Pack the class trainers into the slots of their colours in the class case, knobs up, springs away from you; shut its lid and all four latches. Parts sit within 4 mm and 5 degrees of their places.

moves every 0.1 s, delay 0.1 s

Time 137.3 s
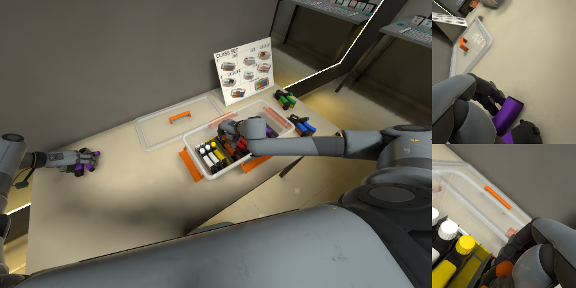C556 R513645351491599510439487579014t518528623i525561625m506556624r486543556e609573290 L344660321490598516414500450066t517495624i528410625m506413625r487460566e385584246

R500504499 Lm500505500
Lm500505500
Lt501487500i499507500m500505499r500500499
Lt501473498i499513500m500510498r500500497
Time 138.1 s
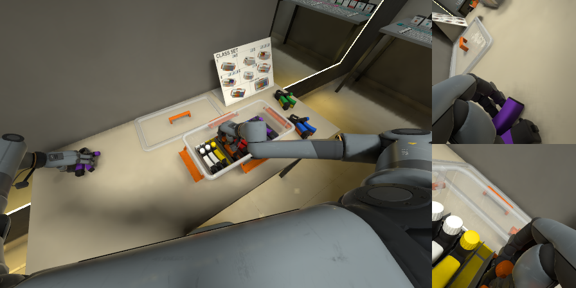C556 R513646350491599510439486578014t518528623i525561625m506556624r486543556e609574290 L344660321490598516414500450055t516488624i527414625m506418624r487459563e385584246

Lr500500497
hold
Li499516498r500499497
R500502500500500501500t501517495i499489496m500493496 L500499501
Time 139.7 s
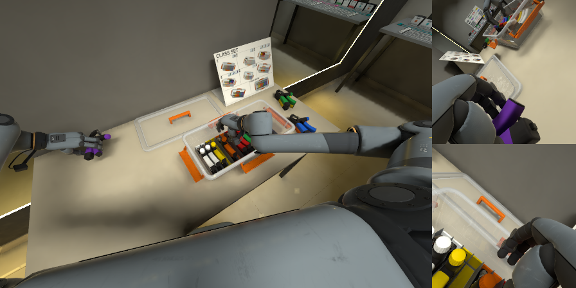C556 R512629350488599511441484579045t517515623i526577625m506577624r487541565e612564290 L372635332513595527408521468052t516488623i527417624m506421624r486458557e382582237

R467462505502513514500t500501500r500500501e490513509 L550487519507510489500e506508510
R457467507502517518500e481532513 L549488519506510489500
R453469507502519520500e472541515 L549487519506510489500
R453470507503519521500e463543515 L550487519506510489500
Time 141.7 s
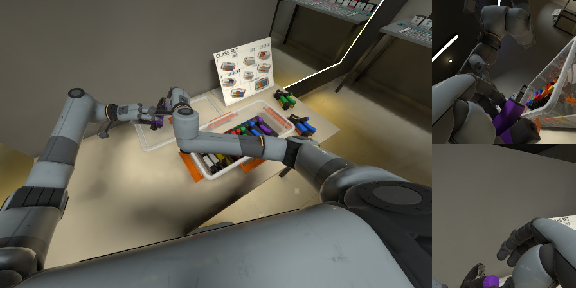C556 R455604364444569546526462589035t517521623i526571624m506574624r487541566e562598303 L436619356564569533424562519052t516488623i527417624m506421624r486458557e399592262

R487519512i500496500m500496500
R488517511t500504500i500495500m500496500
R492511507t500504500i500495500m500496500e491498502
R496505503t500504500i500495500m500496500
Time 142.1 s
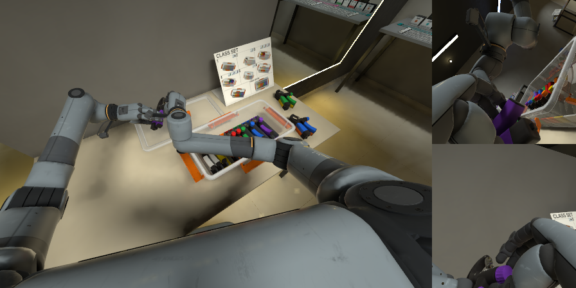C556 R450611369445569547527461588026t517525624i525565625m506569624r487541566e557598303 L436619356564569533424562519052t516488623i527417624m506421624r486458557e400592262

Rt500504500i500495500m500496500
R500500500t500499500i500495500m500496500 L501499499501501499500
Rt500499500i500499500m500496500
Ri500501500m500496501
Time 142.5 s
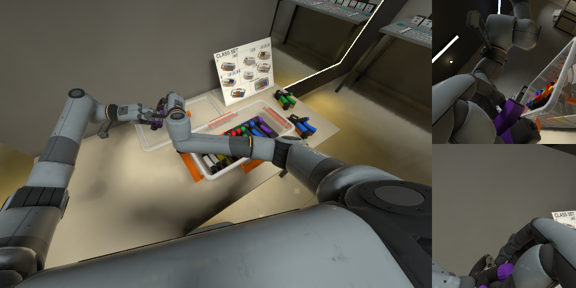C556 R450612369445569547527461588021t517524624i525561625m506564624r487541566e556598303 L436619356565569533424562519052t517488623i527417624m506422624r486458557e400593262

Rm500496500 L500499500500500500500
Rm500495500
Rm500494500
Rm500495500
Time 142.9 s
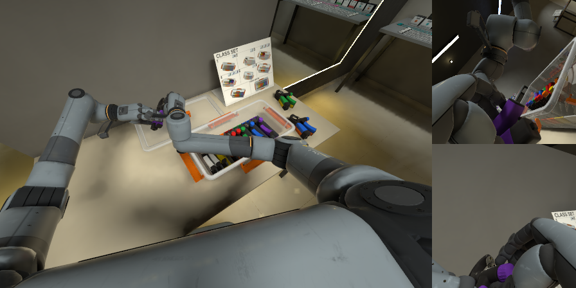C556 R450612369445569547527461588019t517525624i525563625m506558625r487541566e556598303 L436619356565569533424562519052t517488623i527417624m506421624r486458557e400592262

Rt500507499i500496499m500498499
Rt502520495i499490497m500493496r500500498
Rt503531489i499485495m500488493r500500497
Rt504531488i499485494m500487492
Rt503523493i499488496m500490495r500500497 Lt501475496i500511499m500512497
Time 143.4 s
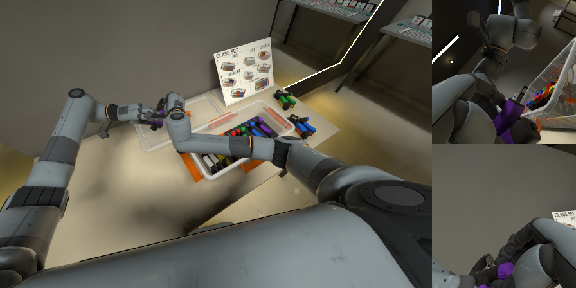C556 R450612369445569547527461588014t516528623i525561625m506557624r487541564e556598303 L436619356565569533424562519052t517488623i527417624m506421624r486458557e400592262

Rt503522493r500500497 L500499499t500491499i500504500m500504499
R500498500 Lt501500500i500499500m500499500
R500497500r500500497 L500498499t501498500
R501497501 Lt501496500i500501500m500499500
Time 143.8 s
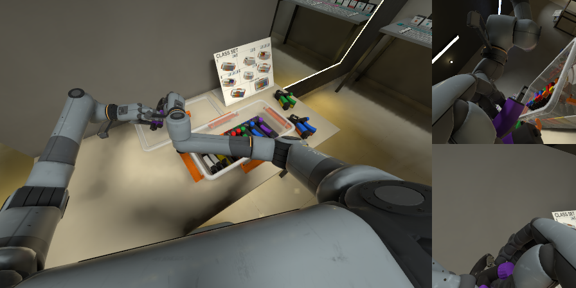C556 R450611369445569547526461588014t516528623i525561625m506557624r487541560e556598303 L436618356565569533424562519062t517495623i527414624m506419625r486458557e400592262

R501497500r500501497 L500498499t501497500i500499500m500499500
R502497501t504524492i499487495m500489494 L499497499t501501500i500496500m500495500r500501501
R508498503500499498500t504527490i499486494m500488493r500501498 L496494498t501506500i501490500m500488499r500501505
R518498505499498495500t505530488i499484493m500486492r500501499 L493490496i501489500r500502506
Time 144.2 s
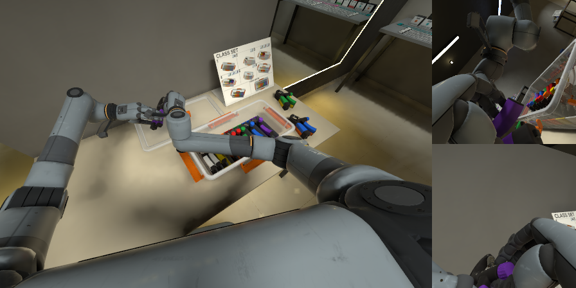C556 R451611370446570546525461589014t516528623i525561624m506556624r487542557e558598304 L435617355565569533424562519069t517497623i528408625m506413625r487459559e399592262

R534498508497495491500t504524492i499488496m500490495r500501499e533489505 L488485493t500503500i500496500m500495500r500501506
R548498511495492488500t504525491i499487495e547481505 L484483491500499500500t500499500i500503500r500501505
R556498514495490486500t505528490i499485495m500488494e552475503 L483483487498497501500i499506500
R558499514495490485500t505531488i499483494m500486493e551469501 L482485483496493501500r500500502
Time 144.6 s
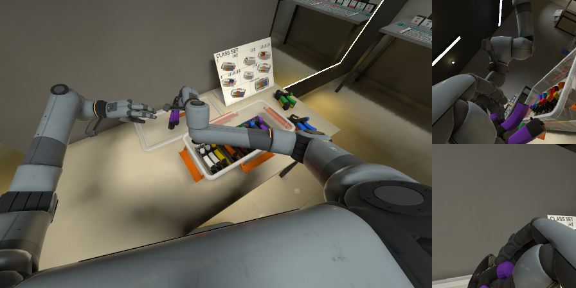C556 R471610374454581536509464593014t516528623i525561624m506556624r486543556e576590305 L429610351564570533423562517075t517499623i528407625m506408625r487460566e394591257

R558499514495490484500 L481489478494488501500
R557497515494490484500t505531487i499483493 L481492475492485501500e479498453
R558498515494490484500 L481495472491482500500e480494449
R559499515494490484500 L481496471491481501500
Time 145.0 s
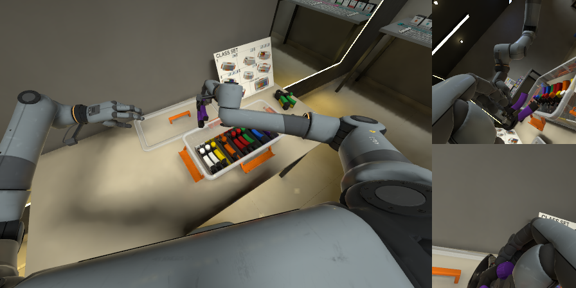C556 R497610381471593523486472595013t516529623i525561625m506556624r486543556e595574304 L420607341554575538422561491074t517499623i528408624m506408625r487460566e386589237

R558500515494490484500 L482496471491481501500
R558500515494490484500 L483496471490481501500
R558499516495490484500 L482496471490481501500
R558499516495490484500 L481496472490480501500
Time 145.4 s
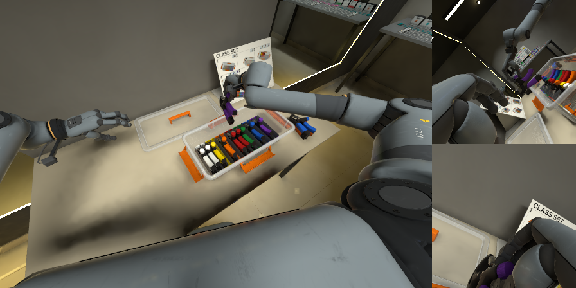C556 R524611387491599512466486593013t516529623i525561625m506556624r486543556e605559300 L411605328541582541428556459074t517499623i528408624m506408625r487460566e381582213

R558500515494490484500e507473496 L482496472490480501500
R558501514494490484500 L482497472490481502500
R555501513495491485500 L482497472490481502500
R550503510495491486500 L483497473490481501500
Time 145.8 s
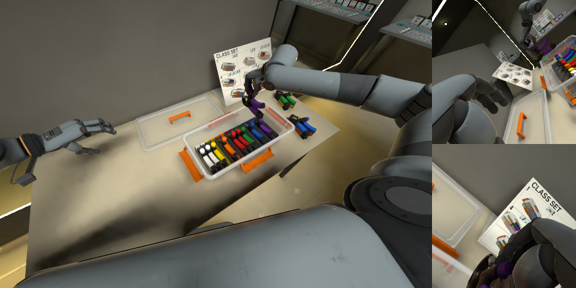C556 R549611393513599504451503587013t516529623i525561625m506556624r486543556e608550298 L403604316527588538444547432074t517499623i528408624m506408625r487460566e381568194

R540508502497493490500 L484497475491483501500e507469470
R527512495498496494500 L487498479492486501500
R515511492 L491499485494490501500
R506506494 L494499492497494501500
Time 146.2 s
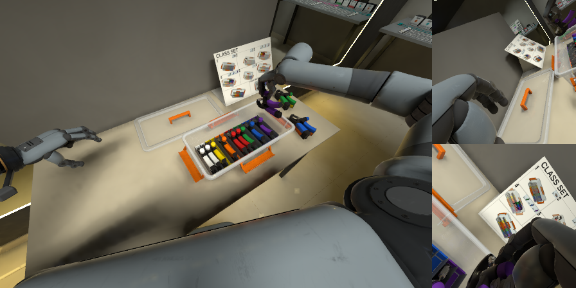C556 R563615392523597502446511583013t516529623i525561625m506556624r486543556e610548295 L397603306518593533460537416074t517499623i528408624m506408625r487460566e384558183

R501504497500500499500 L496500496
hold
hold
hold
